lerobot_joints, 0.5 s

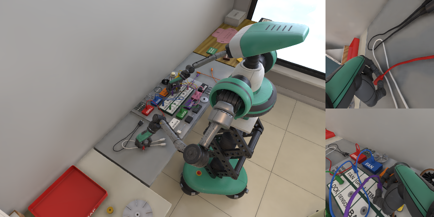R joints 60 44 -87 94 88 -22 26, 460 1 865, -28 60 -75, 91 41 -1, 2, tips 19 35 106, 18 59 109, 7 45 63, -10 43 56, -22 42 51. L joints -1 59 -20 110 9 -88 62, 372 462 826, -28 34 -90, -77 -64 1, 2, tips 18 -34 106, 18 -58 108, 7 -45 63, -10 -42 56, -22 -41 51. Torso joints 318. Base. Camera -98 951 1942, 37 -55 -75, -83 -56 0
{"right_j1.pos": 59.8, "right_j2.pos": 43.9, "right_j3.pos": -86.6, "right_j4.pos": 94.5, "right_j5.pos": 88.5, "right_j6.pos": -22.5, "right_j7.pos": 25.8, "right_grip.pos": 2, "right_thumb_x.pos": 19.1, "right_thumb_y.pos": 34.6, "right_thumb_z.pos": 106.1, "right_index_x.pos": 18.4, "right_index_y.pos": 58.6, "right_index_z.pos": 108.7, "right_middle_x.pos": 6.8, "right_middle_y.pos": 45.1, "right_middle_z.pos": 63.0, "right_ring_x.pos": -10.0, "right_ring_y.pos": 43.2, "right_ring_z.pos": 55.9, "right_little_x.pos": -21.7, "right_little_y.pos": 41.8, "right_little_z.pos": 51.0, "left_j1.pos": -0.8, "left_j2.pos": 59.0, "left_j3.pos": -19.9, "left_j4.pos": 109.7, "left_j5.pos": 8.8, "left_j6.pos": -88.3, "left_j7.pos": 62.3, "left_grip.pos": 2, "left_thumb_x.pos": 17.9, "left_thumb_y.pos": -34.5, "left_thumb_z.pos": 105.5, "left_index_x.pos": 18.3, "left_index_y.pos": -58.4, "left_index_z.pos": 107.8, "left_middle_x.pos": 6.7, "left_middle_y.pos": -44.6, "left_middle_z.pos": 62.8, "left_ring_x.pos": -10.2, "left_ring_y.pos": -41.9, "left_ring_z.pos": 56.3, "left_little_x.pos": -21.7, "left_little_y.pos": -41.3, "left_little_z.pos": 51.0, "t1.pos": 317.5, "forward.pos": 0.0, "left.pos": 0.0, "turn_left.pos": 0.0}

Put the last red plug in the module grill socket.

{"right_j1.pos": 59.2, "right_j2.pos": 43.8, "right_j3.pos": -86.7, "right_j4.pos": 94.0, "right_j5.pos": 88.9, "right_j6.pos": -22.2, "right_j7.pos": 24.8, "right_grip.pos": 0, "right_thumb_x.pos": 18.6, "right_thumb_y.pos": 46.6, "right_thumb_z.pos": 100.2, "right_index_x.pos": 20.6, "right_index_y.pos": 46.5, "right_index_z.pos": 102.0, "right_middle_x.pos": 6.8, "right_middle_y.pos": 45.0, "right_middle_z.pos": 63.1, "right_ring_x.pos": -10.1, "right_ring_y.pos": 43.5, "right_ring_z.pos": 55.6, "right_little_x.pos": -21.3, "right_little_y.pos": 41.8, "right_little_z.pos": 51.0, "left_j1.pos": -0.7, "left_j2.pos": 59.0, "left_j3.pos": -19.9, "left_j4.pos": 109.7, "left_j5.pos": 8.7, "left_j6.pos": -88.4, "left_j7.pos": 62.2, "left_grip.pos": 0, "left_thumb_x.pos": 18.2, "left_thumb_y.pos": -38.4, "left_thumb_z.pos": 103.6, "left_index_x.pos": 18.9, "left_index_y.pos": -53.5, "left_index_z.pos": 105.0, "left_middle_x.pos": 6.8, "left_middle_y.pos": -44.6, "left_middle_z.pos": 62.7, "left_ring_x.pos": -10.5, "left_ring_y.pos": -41.7, "left_ring_z.pos": 56.0, "left_little_x.pos": -21.3, "left_little_y.pos": -41.3, "left_little_z.pos": 51.0, "t1.pos": 317.3, "forward.pos": 0.1, "left.pos": 0.1, "turn_left.pos": 0.0}
